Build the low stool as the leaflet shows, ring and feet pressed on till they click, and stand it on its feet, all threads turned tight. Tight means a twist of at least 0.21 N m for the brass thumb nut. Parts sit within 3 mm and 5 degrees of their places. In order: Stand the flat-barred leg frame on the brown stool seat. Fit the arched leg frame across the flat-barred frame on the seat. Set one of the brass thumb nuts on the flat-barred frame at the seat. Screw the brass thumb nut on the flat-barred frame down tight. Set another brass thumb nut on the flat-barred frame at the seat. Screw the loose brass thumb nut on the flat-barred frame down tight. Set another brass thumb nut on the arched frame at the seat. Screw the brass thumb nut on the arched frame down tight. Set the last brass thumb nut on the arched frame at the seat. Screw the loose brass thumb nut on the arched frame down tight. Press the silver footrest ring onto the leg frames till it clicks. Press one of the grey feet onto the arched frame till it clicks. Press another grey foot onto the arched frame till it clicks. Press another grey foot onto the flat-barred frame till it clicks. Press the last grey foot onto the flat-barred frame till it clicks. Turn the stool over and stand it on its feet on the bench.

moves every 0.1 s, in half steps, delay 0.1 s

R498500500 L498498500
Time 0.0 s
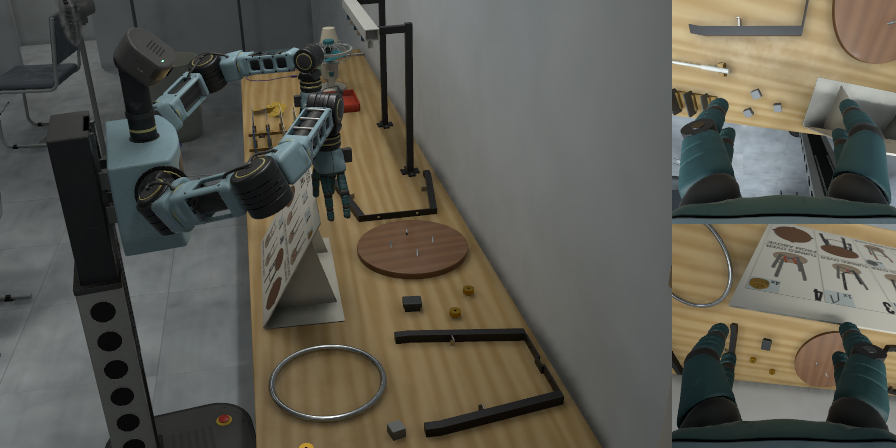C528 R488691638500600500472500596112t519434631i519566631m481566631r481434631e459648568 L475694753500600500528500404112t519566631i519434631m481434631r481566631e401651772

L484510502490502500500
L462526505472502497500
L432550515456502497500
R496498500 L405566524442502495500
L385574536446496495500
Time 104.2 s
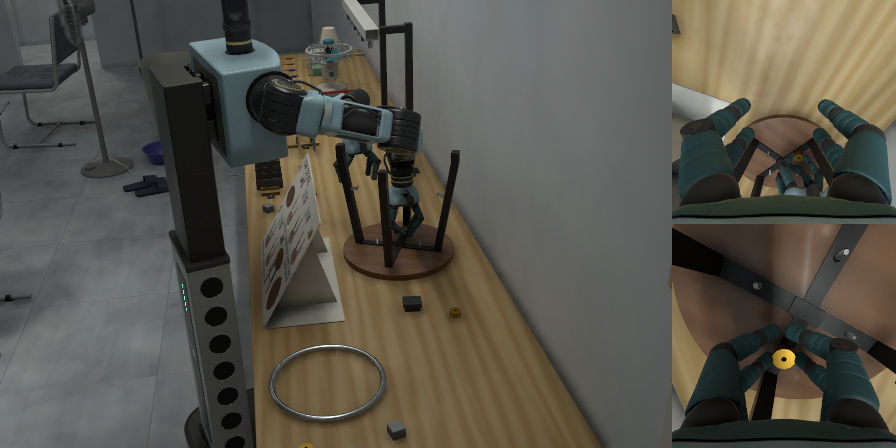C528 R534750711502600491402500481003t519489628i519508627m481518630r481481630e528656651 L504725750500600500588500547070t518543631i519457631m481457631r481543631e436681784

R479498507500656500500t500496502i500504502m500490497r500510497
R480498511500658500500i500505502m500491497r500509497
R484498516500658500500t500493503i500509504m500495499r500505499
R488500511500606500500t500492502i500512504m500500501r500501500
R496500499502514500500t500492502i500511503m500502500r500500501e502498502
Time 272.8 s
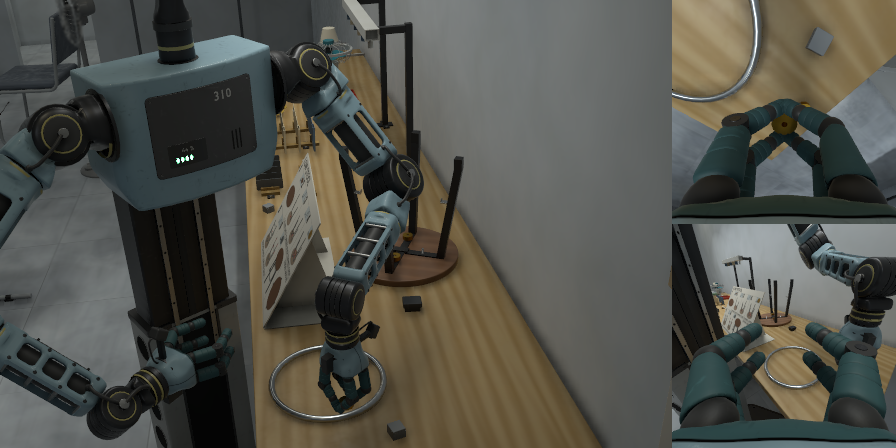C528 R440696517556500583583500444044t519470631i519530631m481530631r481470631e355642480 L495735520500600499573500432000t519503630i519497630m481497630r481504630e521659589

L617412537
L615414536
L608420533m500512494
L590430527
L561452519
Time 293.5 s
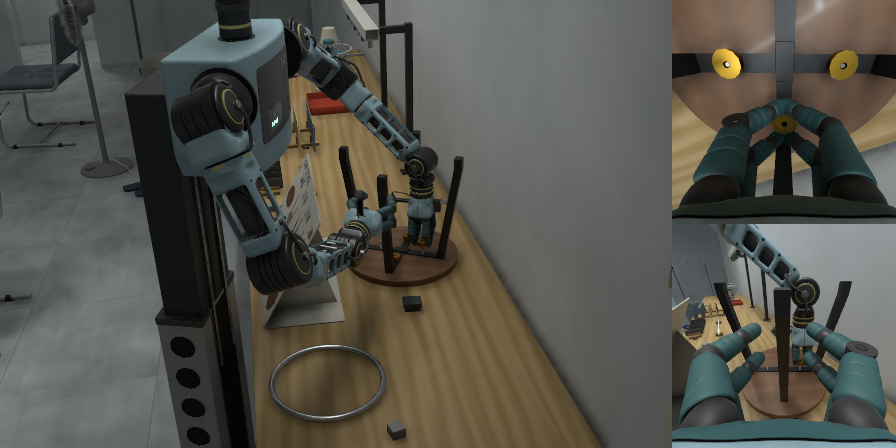C528 R515699647535500594594500465046t519469631i519531631m481531631r481469631e469668531 L544746689500600499535500594000t520503630i519497631m481497631r481504630e491640711

L498512496
L498512496
L497512499
L497514499500502500500t499495498
L497512499
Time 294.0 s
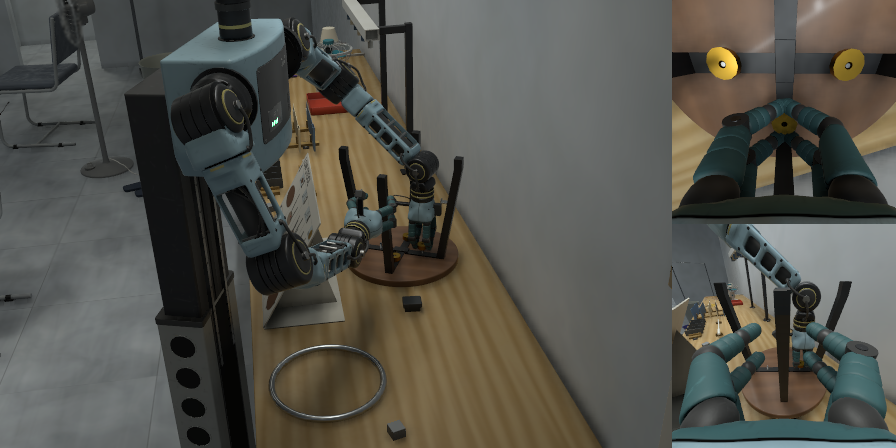C528 R515699647535500594594500465046t519469631i519531631m481531631r481469631e469668531 L544749689500600500535500594000t520503630i519497631m481497631r481504630e492642710

L497508499
Lt499496498m500507497r500493497
L497496499i500507497
hold
Li500508497
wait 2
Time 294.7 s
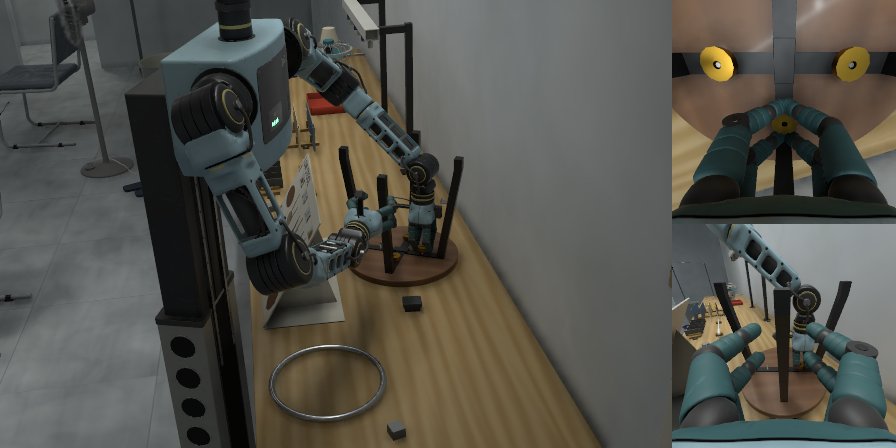C528 R515699647535500594594500465046t519469631i519531631m481531631r481469631e469668531 L545750689500600500535500594000t520503630i519497631m481497631r481504631e492643709

Li500507497m500506497r500494497
L496498500t499497499i500506497m500505497
Lt499504500i500499498m500498499r500501499
Lt499515501i500487500m500486500r500513500
Lt499521501i500479501m500479501r500519501
Lt499520501i500479501m500479501r500520501
Lt500510500i500486500m500485500r500514500
Li500494500m500494500r500506500
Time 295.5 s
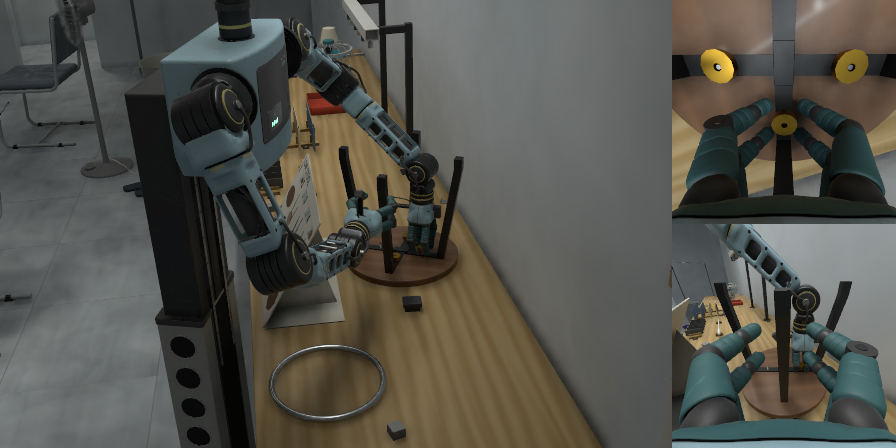C528 R514699647535500594594500465046t519469631i519531631m481531631r481469631e469668531 L544750689500600500535500594029t518524632i519478632m481478631r481522631e492643709

Li500499500m500499500r500501500
Lm500501500
hold
L495498498
L484498503
L470500508
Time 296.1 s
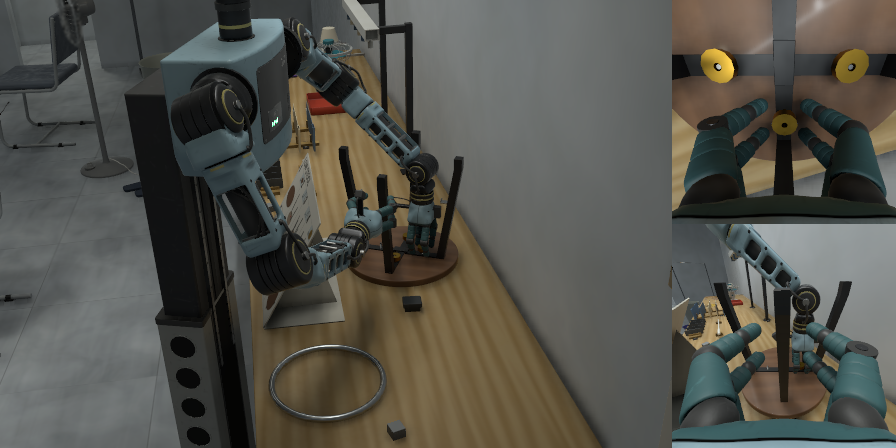C528 R515699647535500594594500465046t519469631i519531631m481531631r481469631e469668531 L544750689500600500535500594033t519525631i519475631m481475631r481525631e492643709

L458502514
L450502516
L444502518500498500500
L446502517
L458506514
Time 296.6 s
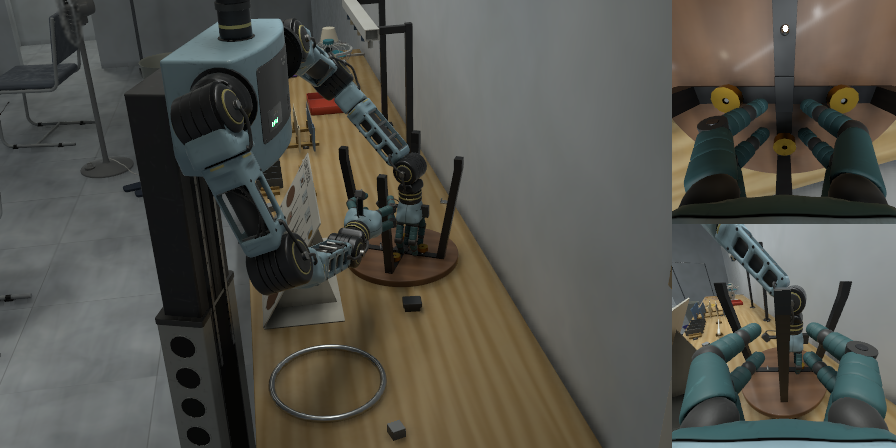C528 R515699647535500594594500465046t519469631i519531631m481531631r481469631e469668531 L536751692500600500535500594033t519525631i519475631m481475631r481525631e489640713

L473508509
L486508503
hold
hold
Lt500494500i500506500m500505500r500495500
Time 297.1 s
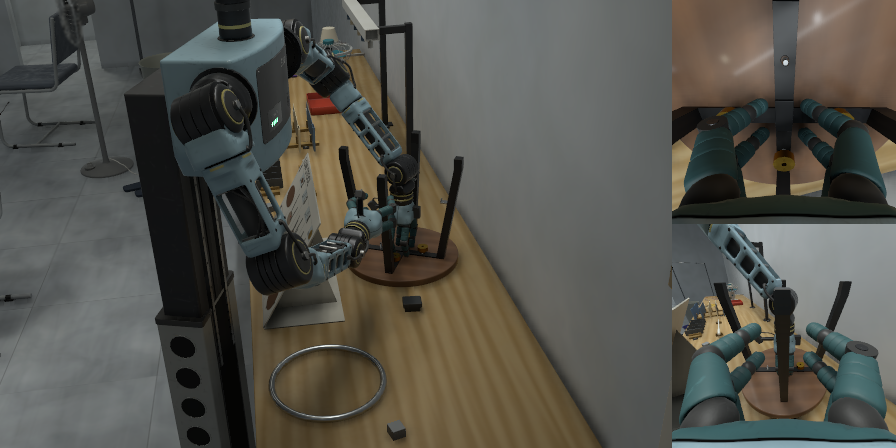C528 R515699647535500594594500465046t519469631i519531631m481531631r481469631e469668531 L532752693500600500535500594033t519525631i519475631m481475631r481525631e487639714

hold
Lt500494500i500506500m500505500r500494500
Lt500494500i500506500m500505500r500494500
L499498498m500505500r500495500
Lt500497499i500505499m500504499r500496499
